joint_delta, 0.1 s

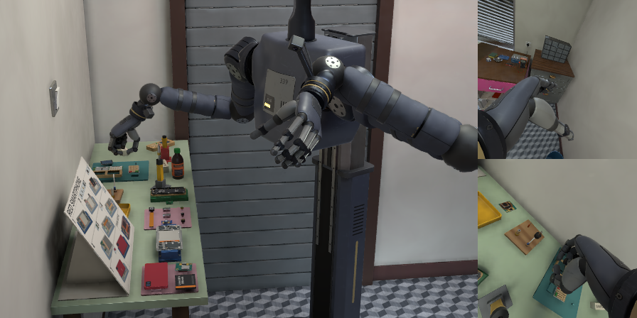R joints -33 37 47 112 47 -71 -1, 315 -582 109, -7 -5 -100, 94 -34 -5, 2, tips 18 34 106, 18 60 108, 6 43 74, -10 40 66, -22 39 60. L joints -26 80 56 143 47 -91 130, 445 410 465, 81 -19 -56, -25 -97 -2, 96, tips 15 12 123, 21 -106 124, 4 -106 125, -13 -107 122, -28 -104 102. Torso joints 700. Base. Camera 1118 1365 872, -51 -79 -35, -84 54 0

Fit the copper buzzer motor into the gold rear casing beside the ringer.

R523526512387547549430499t500500500i500500500m500500500r500500500l500500500
